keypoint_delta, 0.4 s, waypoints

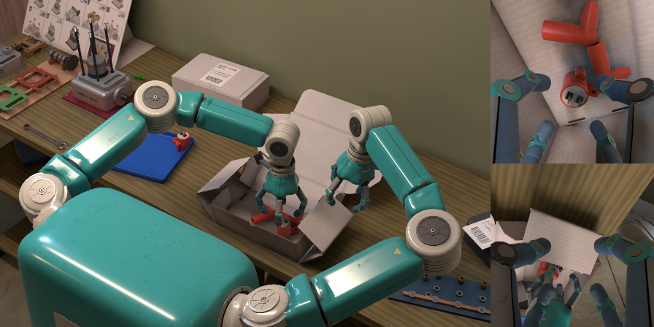R 207 1095 1186, -14 99 9, -85 -8 -52, 60, tips 0 -37 123, 37 0 123, 0 37 123, -37 0 123. L 68 1217 1266, 0 100 -2, 16 2 99, 60, tips 0 37 123, 37 0 123, 0 -37 123, -36 0 123. Base. Camera 1296, -1 64 76, 100 1 0

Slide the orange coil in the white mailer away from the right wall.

R500500500496500498503500503t500500500i500500500m500499499r500500500 L503542499504499503498499495t500500500i499500500m500500500r500500500 B500500500
